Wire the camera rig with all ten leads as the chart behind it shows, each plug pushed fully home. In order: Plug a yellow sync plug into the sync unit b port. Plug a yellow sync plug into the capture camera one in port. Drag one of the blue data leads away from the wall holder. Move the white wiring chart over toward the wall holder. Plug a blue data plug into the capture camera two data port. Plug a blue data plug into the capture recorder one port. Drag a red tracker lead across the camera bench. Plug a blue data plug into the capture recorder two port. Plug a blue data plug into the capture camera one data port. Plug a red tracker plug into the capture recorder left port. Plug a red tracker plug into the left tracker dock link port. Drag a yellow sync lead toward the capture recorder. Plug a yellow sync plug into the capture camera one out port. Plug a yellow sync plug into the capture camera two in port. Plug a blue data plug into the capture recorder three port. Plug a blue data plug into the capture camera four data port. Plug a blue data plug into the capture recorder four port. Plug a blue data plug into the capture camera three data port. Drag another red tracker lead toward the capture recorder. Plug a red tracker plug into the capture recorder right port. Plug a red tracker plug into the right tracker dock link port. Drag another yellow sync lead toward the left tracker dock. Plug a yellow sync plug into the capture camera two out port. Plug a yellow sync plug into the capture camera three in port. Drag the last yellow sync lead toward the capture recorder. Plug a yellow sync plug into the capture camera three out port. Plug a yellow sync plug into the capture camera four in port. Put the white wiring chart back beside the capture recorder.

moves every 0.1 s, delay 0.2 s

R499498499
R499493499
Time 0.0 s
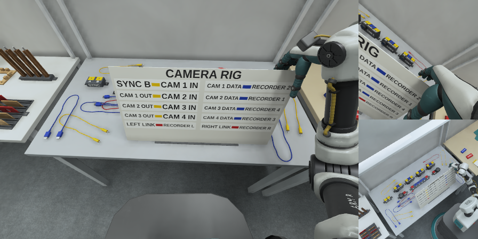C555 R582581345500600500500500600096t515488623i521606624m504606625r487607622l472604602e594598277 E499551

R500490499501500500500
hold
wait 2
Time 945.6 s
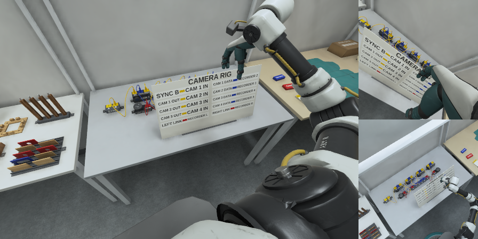C550 R551584384504599487473514595080t515499624i524594625m506594625r490540566l478539560e596572309 E471550

hold
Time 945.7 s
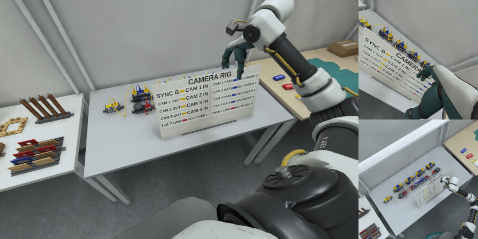C550 R551584384504599487473514595080t515499624i524594625m506594625r490540566l478539560e596572309 E471550

done
